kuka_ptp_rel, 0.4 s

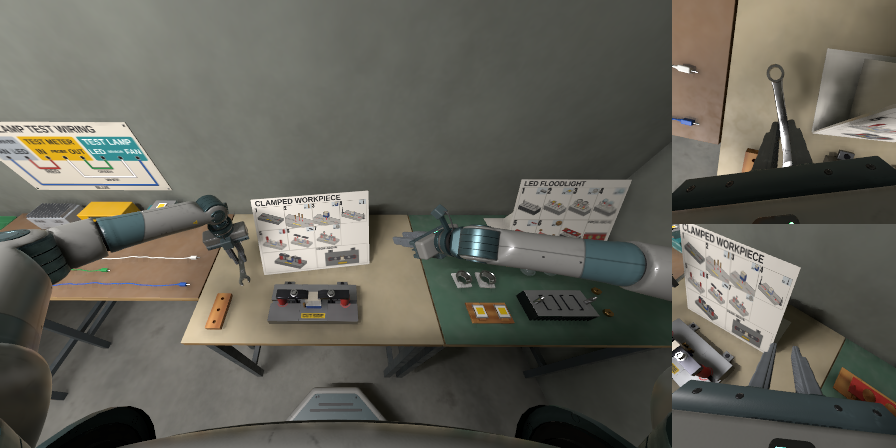R joints 64 62 -91 130 -153 49 58, 579 -212 228, 62 36 -70, 50 -87 0, 28. L joints 65 51 -91 91 -107 71 65, 596 357 81, 0 0 -100, 37 -93 0, 17. Torso joints 930. Base. Head 0 48. Camera 135 0 793, 67 0 -75, 0 -100 0

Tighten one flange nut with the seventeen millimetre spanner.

L: PTP_REL {A1 -1.07, A2 2.73, A3 1.66, A4 9.47, A5 -2.29, A6 3.45, A7 22.92}
L: GRIP(0.1)
